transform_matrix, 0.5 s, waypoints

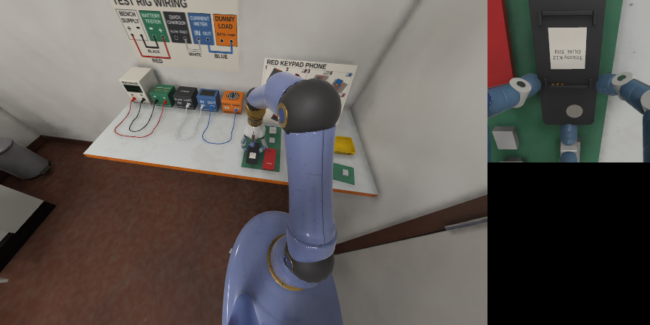R 509 132 32, -1 -2 -100, 60 80 -2, 54, tips 0 -37 146, 31 18 146, -29 17 145. Base. Camera 12 155 618, 57 3 -82, 5 -100 0
matrix: -0.803 0.595 -0.011 0.509 0.596 0.803 -0.019 0.132 -0.003 -0.021 -1.000 0.032; gripper: 0.054; thumb: 0.000 -0.037 0.146; index: 0.031 0.018 0.146; middle: -0.029 0.017 0.145
base: 0.000 0.000 0.000

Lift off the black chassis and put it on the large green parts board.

matrix: -0.803 0.596 -0.020 0.509 0.596 0.803 -0.020 0.134 0.004 -0.028 -1.000 0.019; gripper: 0.040; thumb: 0.000 -0.033 0.145; index: 0.026 0.014 0.145; middle: -0.025 0.015 0.144
